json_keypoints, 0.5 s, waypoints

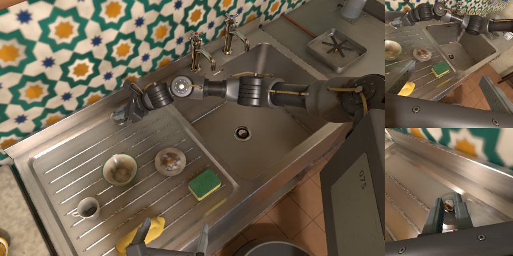R 764 -419 954, 80 4 -59, 5 -100 0, 19. L 461 32 1229, -8 -88 -46, -99 0 16, 110. Camera 403 200 1851, 8 -55 -83, -99 -14 0
{"right": {"points": [667.9, -423.7, 1024.9, 763.6, -400.0, 953.8, 765.3, -438.9, 953.9]}, "left": {"points": [470.2, 138.2, 1284.8, 396.9, 32.4, 1239.6, 525.3, 32.1, 1219.1]}}

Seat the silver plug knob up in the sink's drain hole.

{"right": {"points": [661.7, -424.3, 1047.5, 757.9, -409.3, 976.6, 759.0, -429.3, 976.7]}, "left": {"points": [469.7, 138.4, 1285.0, 396.5, 32.5, 1239.7, 524.9, 32.3, 1219.3]}}
